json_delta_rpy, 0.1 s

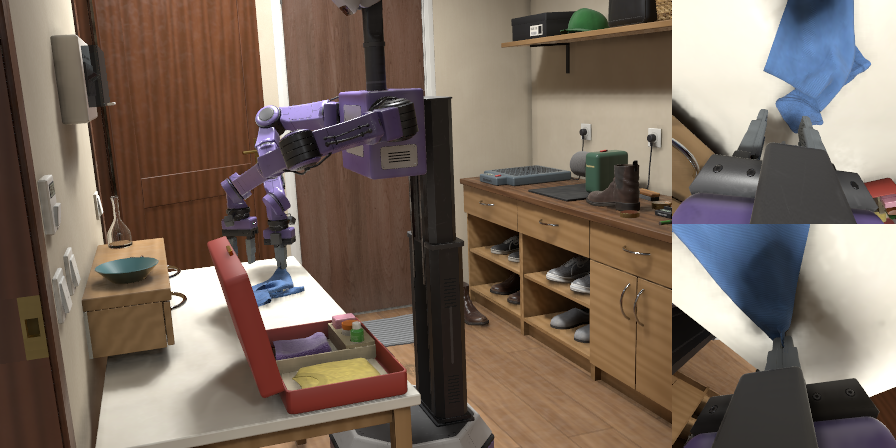R 353 -179 37, 0 0 -100, 89 -46 0, 3. L 496 26 123, 0 0 -100, -82 57 0, 46. Base. Camera 677 2078 619, -22 -96 -20, -97 24 -7

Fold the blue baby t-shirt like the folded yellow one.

{"right": {"grip": 0.02}, "left": {"position": {"x": -0.4, "y": -3.7, "z": -4.6}, "rotation": {"roll": 0.1, "pitch": 0.4, "yaw": -1.0}}}
